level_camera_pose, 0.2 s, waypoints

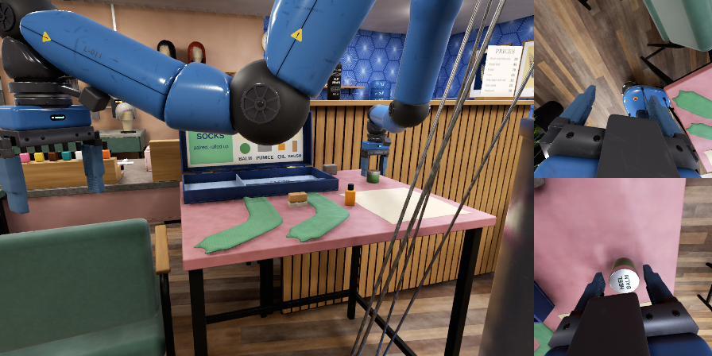R 416 271 1155, 0 100 0, 96 1 28, 70. L -298 128 419, 0 100 0, 47 0 88, 94. Base. Camera 309, 0 25 97, 100 0 0
R604568539500600500596501528070 L425532355500600500547500588094 B500500500

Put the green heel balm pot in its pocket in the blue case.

R604569539500600500596501528070
